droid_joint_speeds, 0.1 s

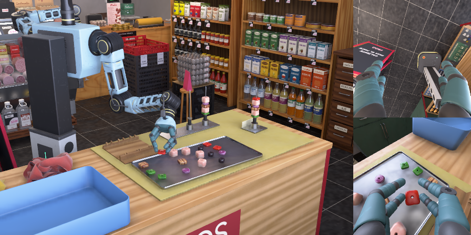R joints 4 1 94 107 -48 -82 148, -95 -628 80, -71 -28 -65, -37 93 0, 23, tips 19 -20 131, 19 19 131, -19 23 132, -19 -22 132. L joints 123 75 -111 111 102 -98 126, 419 341 303, 0 0 -100, 0 -100 0, 112, tips 19 66 131, 19 -66 131, -19 -66 131, -19 66 131. Torso joints 822. Base. Camera -1313 -1493 751, 79 51 -34, 55 -84 0

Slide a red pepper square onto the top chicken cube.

[0.16, -0.02, -0.46, 0.52, -0.16, -0.37, -0.38, 0.77, 0.000, 0.000, 0.000, 0.000, 0.000, 0.000, 0.000, 0.000, 0.000, 0.000, 0.000, 0.000, 0.01, -0.01, 0.01, -0.01, 0.01, -0.01, 0.00, 0.00, 0.000, 0.000, 0.000, 0.000, 0.000, 0.000, 0.000, 0.000, 0.000, 0.000, 0.000, 0.000, -0.004, 0.000, 0.000, 0.00]
